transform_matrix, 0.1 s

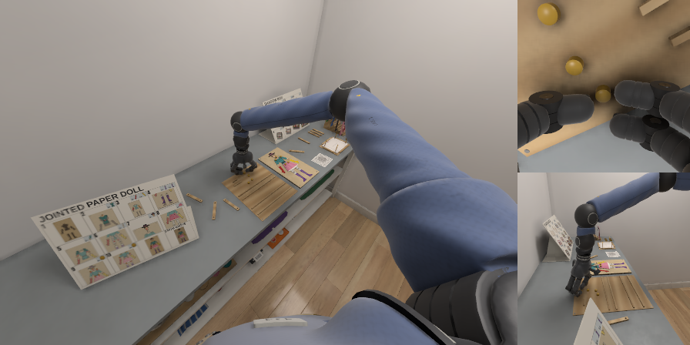R 896 -104 8, 17 -2 -98, 9 100 0, 14, tips 0 -20 159, 15 18 160, -15 16 160. Base. Camera 139 -23 729, 70 -16 -69, -22 -97 0
matrix: -0.981 0.085 0.173 0.896 0.083 0.996 -0.019 -0.104 -0.174 -0.005 -0.985 0.008; gripper: 0.014; thumb: 0.000 -0.020 0.159; index: 0.015 0.018 0.160; middle: -0.015 0.016 0.160
base: 0.000 0.000 0.000

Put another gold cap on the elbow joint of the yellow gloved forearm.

matrix: -0.981 0.085 0.173 0.895 0.083 0.996 -0.019 -0.104 -0.174 -0.004 -0.985 0.008; gripper: 0.016; index: 0.015 0.019 0.160; middle: -0.015 0.018 0.160
